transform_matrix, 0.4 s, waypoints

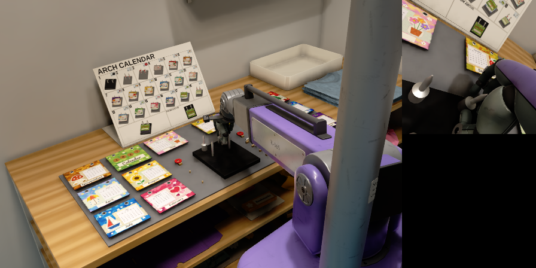R 692 -246 33, 0 0 -100, 91 -42 0, 11, tips 17 27 104, 17 69 105, 6 36 87, -9 31 78, -18 33 70. Base. Camera -244 536 785, 69 -51 -51, -63 -78 -6
matrix: 0.419 0.908 0.000 0.692 0.908 -0.419 0.002 -0.246 0.002 -0.001 -1.000 0.033; gripper: 0.011; thumb: 0.017 0.027 0.104; index: 0.017 0.069 0.105; middle: 0.006 0.036 0.087; ring: -0.009 0.031 0.078; little: -0.018 0.033 0.070
base: 0.000 0.000 0.000

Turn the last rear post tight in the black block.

matrix: 0.419 0.908 0.001 0.691 0.908 -0.419 0.002 -0.246 0.002 0.000 -1.000 0.027; gripper: 0.009; thumb: 0.017 0.028 0.104; index: 0.017 0.067 0.105; middle: 0.006 0.036 0.088; ring: -0.009 0.031 0.077; little: -0.018 0.033 0.071
